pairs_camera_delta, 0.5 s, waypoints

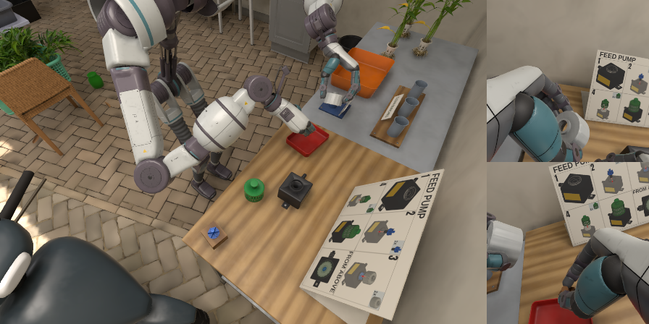R 242 -136 905, 59 11 80, 44 79 -43, 0, tips 22 45 153, 24 73 155, 9 55 81. L 314 -228 837, -21 94 27, -93 -28 22, 50, tips 21 -21 153, 30 -92 155, 6 -91 154. Base. Camera 1674, -3 -57 -82

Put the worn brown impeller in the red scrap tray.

R: position x=+16 y=+5 z=+83 rotation rx=+0.3 ry=-1.9 rz=-2.4 grip=+1 thumb thumb_x=+1 thumb_y=+6 thumb_z=-2 index index_x=+1 index_y=-7 index_z=-2 middle middle_x=+0 middle_y=+0 middle_z=-1 | L: position x=+0 y=+0 z=+0 grip=-15 thumb thumb_x=+5 thumb_y=-37 thumb_z=-10 index index_x=-2 index_y=+23 index_z=-6 middle middle_x=+1 middle_y=+12 middle_z=-3 | base forward=+0 left=+0 turn_left=+0.0
